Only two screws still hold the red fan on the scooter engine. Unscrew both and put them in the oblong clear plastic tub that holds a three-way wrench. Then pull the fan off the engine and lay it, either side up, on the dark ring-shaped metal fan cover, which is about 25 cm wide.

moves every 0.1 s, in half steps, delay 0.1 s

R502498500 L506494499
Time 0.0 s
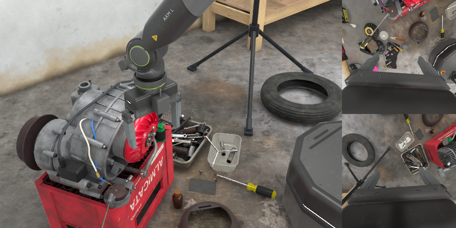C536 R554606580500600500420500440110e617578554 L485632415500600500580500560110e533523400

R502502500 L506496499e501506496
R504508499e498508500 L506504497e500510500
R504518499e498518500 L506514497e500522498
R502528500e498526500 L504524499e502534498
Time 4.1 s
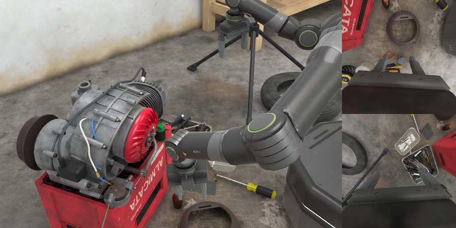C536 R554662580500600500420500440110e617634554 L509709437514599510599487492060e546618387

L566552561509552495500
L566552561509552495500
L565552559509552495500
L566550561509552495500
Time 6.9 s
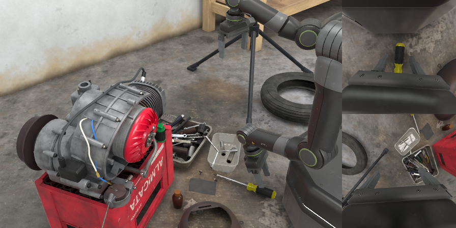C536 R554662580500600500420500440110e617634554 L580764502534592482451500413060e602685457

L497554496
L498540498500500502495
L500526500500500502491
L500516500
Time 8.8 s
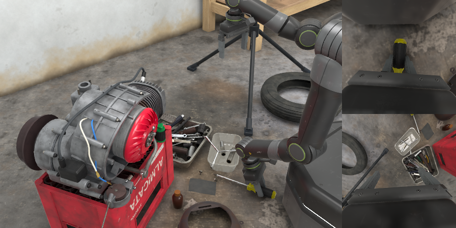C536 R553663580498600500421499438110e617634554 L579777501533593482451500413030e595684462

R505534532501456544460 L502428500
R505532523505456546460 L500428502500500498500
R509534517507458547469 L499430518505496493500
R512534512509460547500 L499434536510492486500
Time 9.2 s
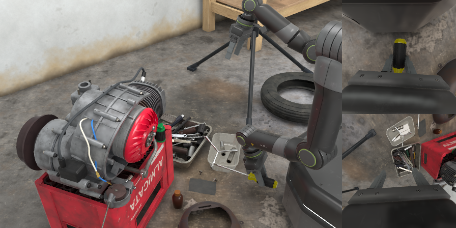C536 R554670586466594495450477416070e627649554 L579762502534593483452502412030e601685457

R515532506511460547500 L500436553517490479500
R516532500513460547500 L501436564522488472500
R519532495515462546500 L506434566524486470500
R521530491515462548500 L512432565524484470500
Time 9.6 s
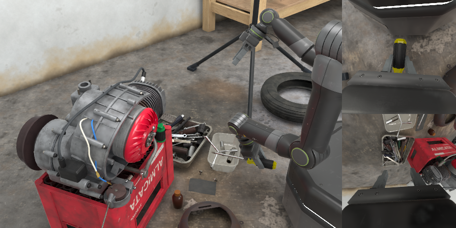C536 R557678587437577488487474404058e640663551 L579748514550587499461521410030e596685457

R525528488516462550500 L517430562526484470500
R528528484516464550500 L521428562526486468500
R532528481517464548500 L525426559526486468500
R533526479518464550500 L525426557526486468500
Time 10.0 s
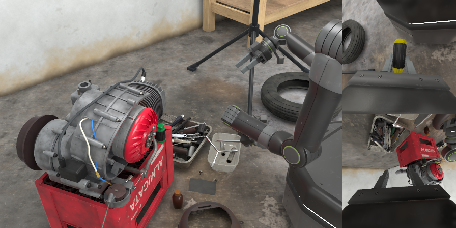C536 R563684584418552475522488403058e655673548 L583733528567571520479545413030e590684458

R537524476518466552500 L526424555525486466500
R541526474518468552500 L526424553525486466500
R542524471520468552500 L526422553524486468500
R542524470520468552500 L526422553524484468500
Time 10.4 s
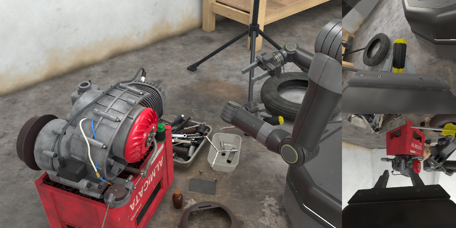C536 R571690579412524459545514412058e668678548 L589716540579547539501563422030e589684459

R544524469518470554500 L526420551525486466500
R548522469518472554500 L523420547525486466500
R550522468520474556500 L521422545523486466500
R552520468520474556500 L518430542522486468500
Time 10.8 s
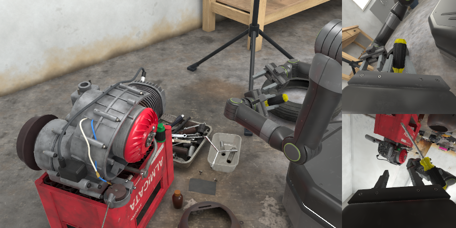C536 R581696572419497441551546427058e672678551 L594699551582518554526572436030e592684462

R552520468518474556500 L512454527515492482500
R550518468518476552500 L505480509
R531510479511486533500
R513502490 L500498500500500500500
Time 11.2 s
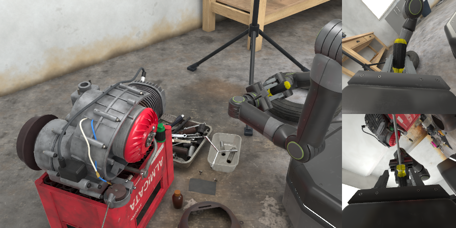C536 R592700566436476427539572442058e668674558 L596691556581504559538573444030e595684464

hold
hold
hold
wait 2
R502496498
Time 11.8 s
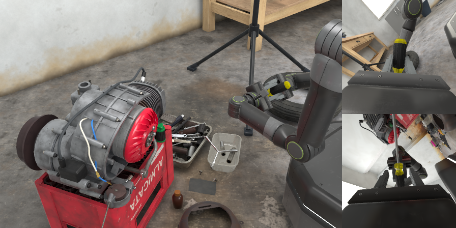C536 R592700565437476426538573443058e667674559 L596691556581504559538573444030e595684464

hold
hold
hold
R485492482
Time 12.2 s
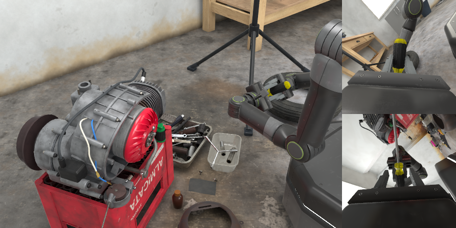C536 R592700565437476426538573443058e667674559 L596691556581504559538573444030e595684464

R470486464
R465486457
R468486460
R480490475
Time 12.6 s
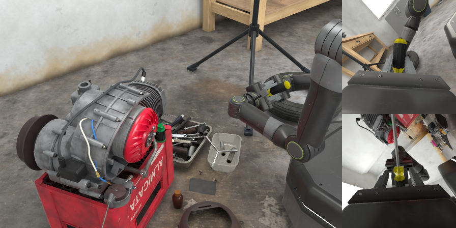C536 R586698558437476426538573444058e666676553 L596691556581504559538573444030e595684464

hold
hold
R500500500500500500460
R500498500500500500460
R502498500500500500460
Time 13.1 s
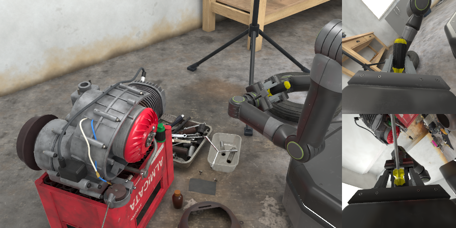C536 R584697556437476426538573443058e665676550 L596691556581504559538573444030e595684464

hold
hold
R500498500500500502460
R500498500502500502468
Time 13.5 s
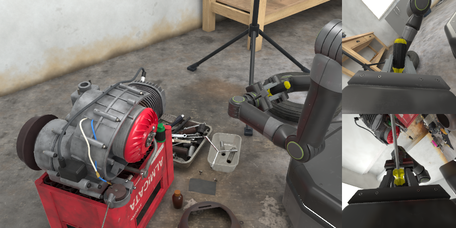C536 R585697556437476426538573443032e665676550 L596691556581504559538573444030e595684464

hold
R502500498500500500500
hold
hold
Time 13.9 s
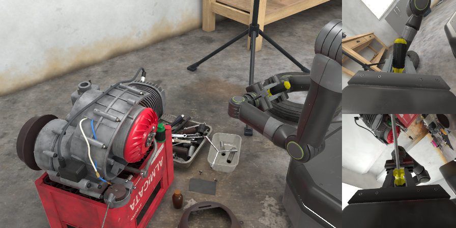C536 R584697556437476426538573444029e665676550 L596691556581504559538574444030e595684464

R500498500
hold
hold
hold
L502498500500500500532
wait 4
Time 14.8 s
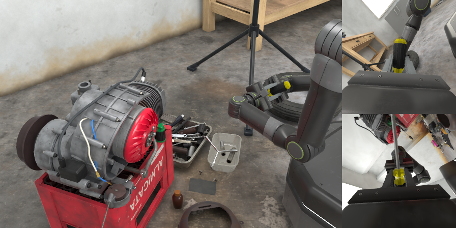C536 R584697556437476426538573443028e665676551 L596691556580504559538573444031e595684464

hold
hold
hold
R494500501502502498500 L496496501498496502500
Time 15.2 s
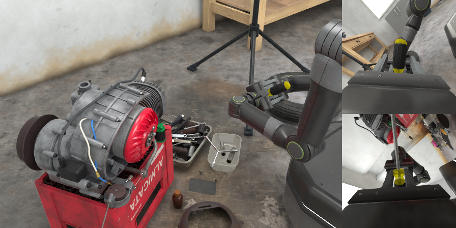C536 R584697556437476426538573444028e665676551 L596691556580504559538573444062e595684464

R481504507503508493500 L490494499495492505500
R467508511505512491500 L482494501491488509500
R462510516506514489500 L471496506492484511500
R458510518506516487500 L463500510490482514500
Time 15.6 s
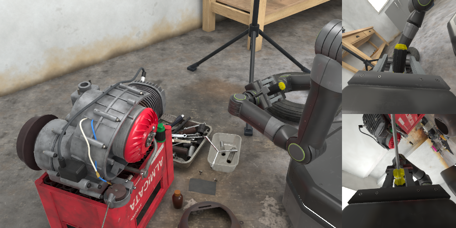C536 R579699558431481430538573443028e664676551 L593690556576511564538573443062e595684462

R455512523506518485500 L457504512488480514500
R453512527508520485500 L452506517486480516500
R452512531508522485500 L449508522487478520500
R452512533508522487500 L445508524487478522500
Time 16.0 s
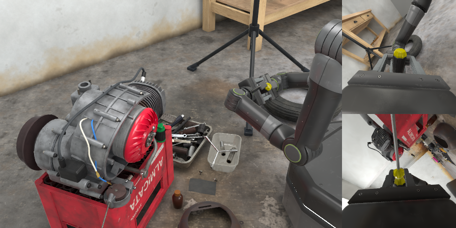C536 R569702563421493439538572442028e661675551 L583691560563526573538572442062e592684461

R453512535510524486500 L443510527485478522500
R453510537510524484500 L442512531485478524500
R456508541510526486500 L444512533487478524500
R460506544510526488500 L445512536488480526500
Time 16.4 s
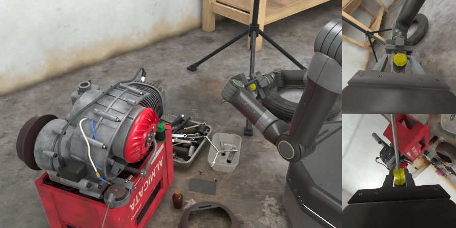C536 R558705572411506454536572440028e658673552 L571694566545543578535572440062e588684464

R464504544509526491500 L445512538488480526500
R466502543509524491500 L449510540490480526500
R470500543509524491500 L453510539492480525500
R474496540509522493500 L457510539494482525500
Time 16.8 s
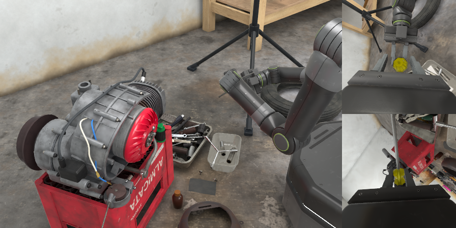C536 R550706582405516472530574439028e655672552 L559697575523556579530573439062e586682471

R477496538507520495500 L461508538496484525500
R481496535505520495500 L465506538495486523500
R484494531505518495500 L471504535497488519500
R489494522506512497500 L480506529498492514488
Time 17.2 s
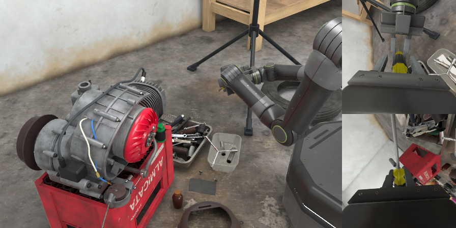C536 R546706590403521488524576439028e652670552 L550699583504562579524576439062e587680479

L491510522
L500508512
L501502506
hold
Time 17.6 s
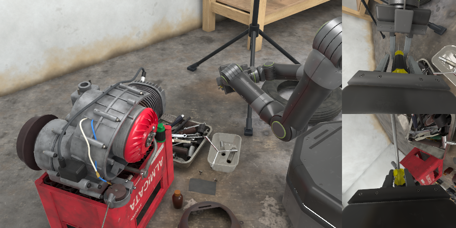C536 R544706592403522492523577440028e651670552 L548701587500562578522577439050e587679483

hold
L500498498500500500460
L500498498500500500460
L502498500500500500464
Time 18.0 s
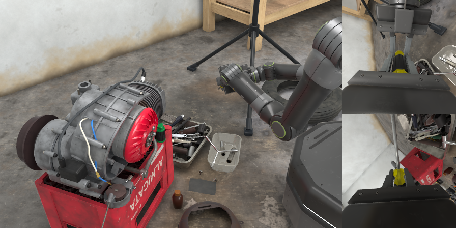C536 R544706592403522492522576439029e651670552 L548701587500562578522576439031e587679483

hold
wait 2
R502498498502500500530
hold
R500498498
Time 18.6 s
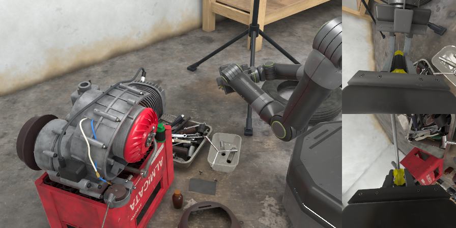C536 R545706592403522492522576439028e651670552 L549701587500562579522577440031e587679483

hold
L500498500
hold
hold
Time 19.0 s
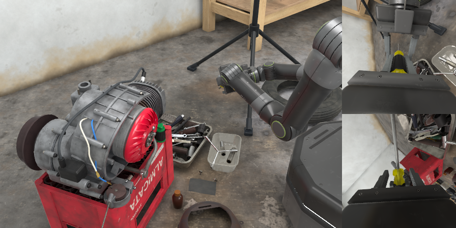C536 R544706592403523492523577440058e651670552 L548701588500562578522576439031e587679484

hold
R516494502
R541488502
R557486504 L494500475495500509500
R559484503 L484504434485500524500
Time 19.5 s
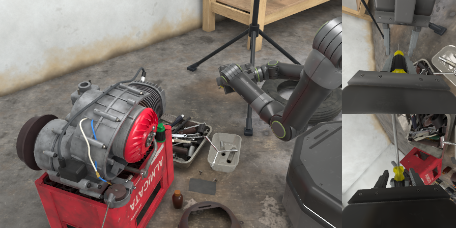C536 R550704592403523492523577440058e655672550 L548701587499562578521576439031e587679483

R545486503 L478508404479500533500
R522492501 L476508394477500536500
L476508392477500538500
R502500500 L478506394477500536500
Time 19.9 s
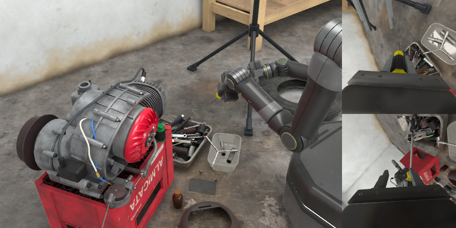C536 R558702593403523492523577440058e662677547 L543703566483571568503569428031e593683473

L478506394475500536500
L478506392473498536500
L478504392475498536500
L478502394475500536500
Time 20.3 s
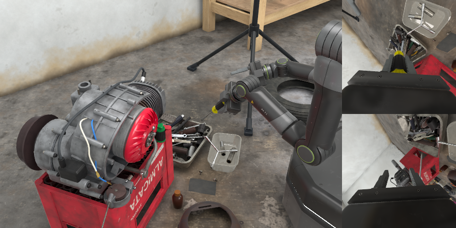C536 R558703593403523492523577440058e662677547 L538704543462575554487553416031e601685461

L480500392473500536500
L482500391471500537500
L484498391469500537500
L486496391469500537500
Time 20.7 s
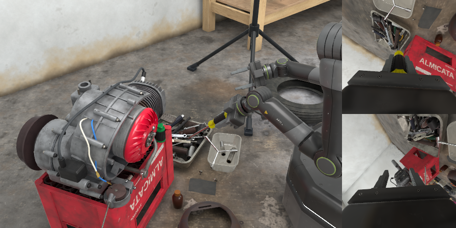C536 R558703593403523492523577440058e662677547 L534704520443572539475530408031e611684447

L488494393469500539500
L492492392468500541500
L496488391464500542500
L500482393460500544500
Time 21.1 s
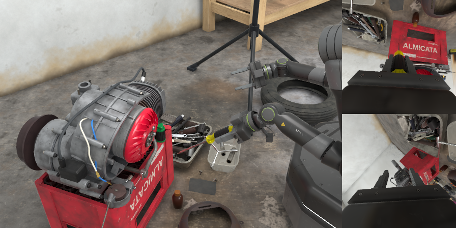C536 R558703593403523492523577440058e662677547 L532703496423560523470499405031e623680433

L505478396460502544500
L508476402458504545500
L505472410458508545500
L501468423460510542500
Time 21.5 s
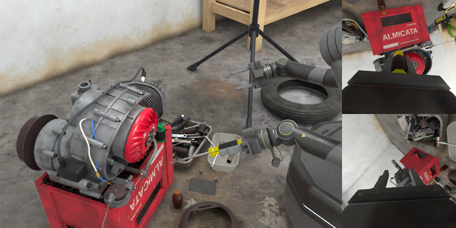C536 R558702593403523492523577440058e662677547 L532698474407536510475461412031e636671421

L496464434459514540500
L492462445459518540500
L489462451460520542500
L489462455462520544500
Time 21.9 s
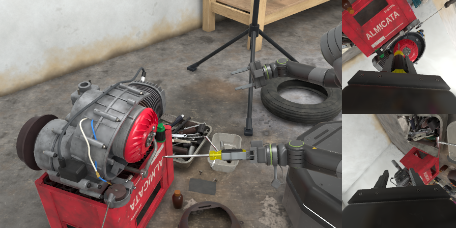C536 R558703593403523492523577440058e662677547 L531691460402510515482430431031e636663406

L492464461464522544500
L495466464464526542500
L488470475470522533500
L479480493485512520500
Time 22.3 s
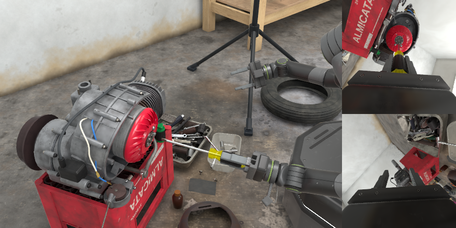C536 R558703593403523492523577440058e662677547 L529684452407486534497411455031e625655391

L478488503
L488492504498500502500
hold
hold
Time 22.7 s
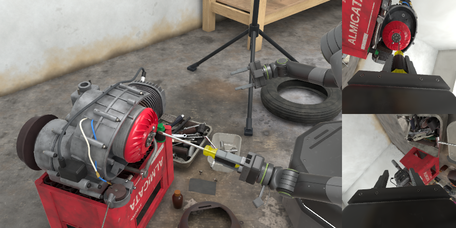C536 R558703593403523492523577440058e662677547 L525682452409482538501409459031e618653387

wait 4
L502496500
hold
hold
hold
L499494504
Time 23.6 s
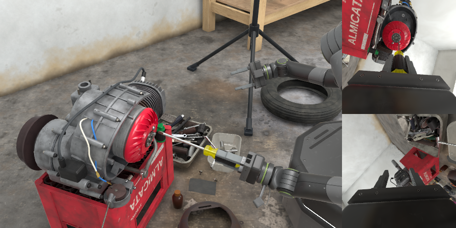C536 R558703593403523492523577440058e662677547 L525682452409482538501409459031e618653386

L497490508
L495490509
L493492505
L492496503
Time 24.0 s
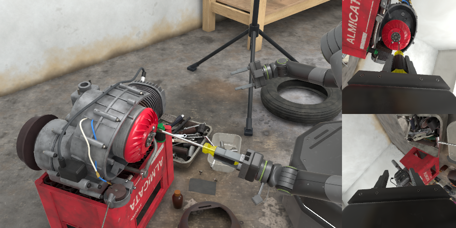C536 R558703593403523492523577440058e662677547 L524680453409482538501409459031e617653387

L494496503
hold
L498498502
hold
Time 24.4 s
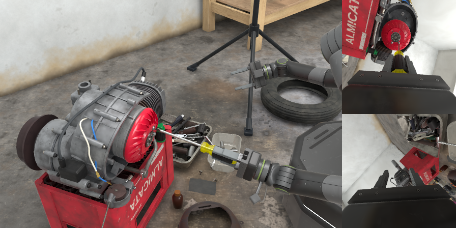C536 R558703593403523492523577440058e662677547 L523680454409482538501409459031e616653386

L500498500
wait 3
L498498500
L496498501
L496496501
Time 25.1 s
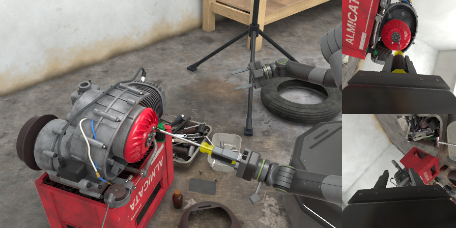C536 R558703593403523492523577440058e662677547 L523680454409482538501409459031e615654387

L496496501
hold
L498498502
L496498503
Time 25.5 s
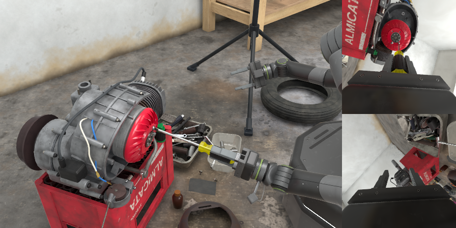C536 R558703593403523492523577440058e662677547 L522680454409482538501409459031e614654386

L494496503
L502498500
hold
hold
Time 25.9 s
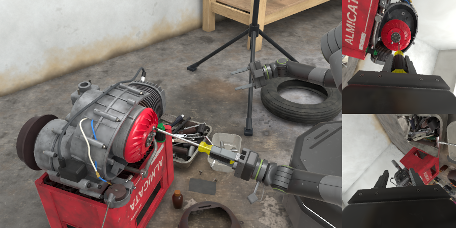C536 R558703593403523492523577440058e662677547 L522680454409482538501409459031e614654386

hold
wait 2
L500498500500500502500
hold
L498498498
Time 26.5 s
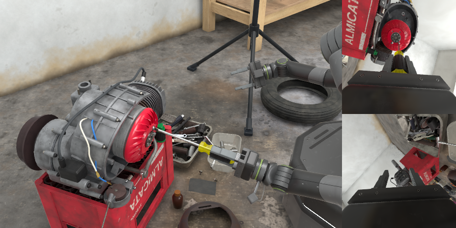C536 R558703593403523492523577440058e662677547 L522680454409482538501409459031e614654387

hold
L498498498
L498498498
L497498496
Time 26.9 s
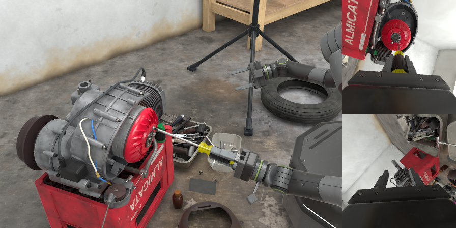C536 R558703593403523492523577440058e662677547 L521680454409482538501409460031e614654386

hold
L497498496
hold
L496498499
